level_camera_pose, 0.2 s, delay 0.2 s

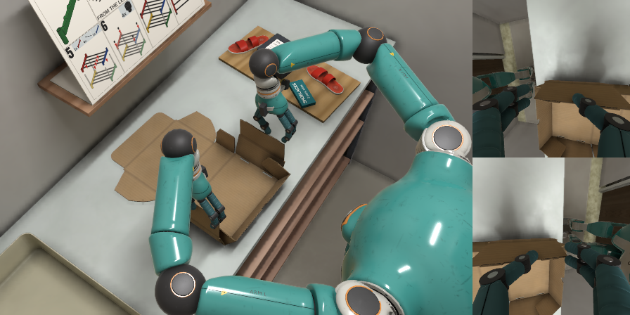R 114 1018 788, 20 97 -14, 82 -24 -51, 41, tips 0 -29 145, 12 29 147, -12 29 147. L -77 1017 537, 18 97 -16, -73 24 64, 66, tips 0 42 145, 12 -41 147, -12 -41 147. Base. Camera 1195, 0 82 57, 100 0 0
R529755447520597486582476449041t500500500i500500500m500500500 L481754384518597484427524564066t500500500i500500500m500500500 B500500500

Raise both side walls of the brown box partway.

R537754461519597488585477452003t500514496i500489497m500488497 L472754372519597485427524564066t500501500
